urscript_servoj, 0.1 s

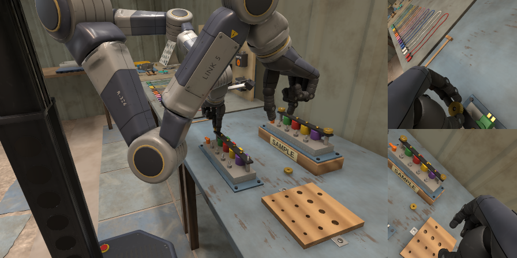R joints 50 36 -17 111 37 -110 -19, 442 -355 251, 0 0 -100, 99 17 0, 23, tips 15 21 124, 15 73 125, 7 44 74, -10 40 66, -21 39 59. L joints -18 82 -115 63 79 -98 157, 442 -29 87, 0 0 -100, -29 -96 0, 16, tips 16 -31 124, 24 -61 126, 6 -63 125, -10 -40 62, -21 -39 56. Torso joints 635. Base. Camera 130 -728 425, 28 87 -41, 94 -33 -5
servoj([0.8666, 0.6226, -0.2987, 1.9384, 0.6413, -1.9259, -0.3283]) # right
rq_move(195) # right
set_thumb([0.015, 0.021, 0.124]) # right
set_index([0.015, 0.073, 0.125]) # right
set_middle([0.007, 0.044, 0.074]) # right
set_ring([-0.010, 0.040, 0.066]) # right
set_little([-0.021, 0.039, 0.059]) # right
servoj([-0.3059, 1.4303, -2.0015, 1.0938, 1.3758, -1.7156, 2.7323]) # left
rq_move(213) # left
set_thumb([0.016, -0.031, 0.124]) # left
set_index([0.024, -0.061, 0.126]) # left
set_middle([0.006, -0.063, 0.125]) # left
set_ring([-0.010, -0.040, 0.062]) # left
set_little([-0.021, -0.039, 0.056]) # left
set_torso([0.635])
set_base([0.000, 0.000, 0.0000])

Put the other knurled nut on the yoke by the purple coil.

servoj([0.8669, 0.6182, -0.3003, 1.9373, 0.6386, -1.9215, -0.3310]) # right
set_middle([0.007, 0.044, 0.073]) # right
servoj([-0.2194, 1.4992, -2.1026, 1.3698, 1.1781, -1.5318, 2.5058]) # left
rq_move(251) # left
set_thumb([0.017, -0.045, 0.120]) # left
set_index([0.023, -0.053, 0.124]) # left
set_middle([0.006, -0.056, 0.123]) # left
set_ring([-0.010, -0.040, 0.061]) # left
set_little([-0.020, -0.040, 0.055]) # left
set_torso([0.636])
set_base([0.000, 0.000, 0.0002])
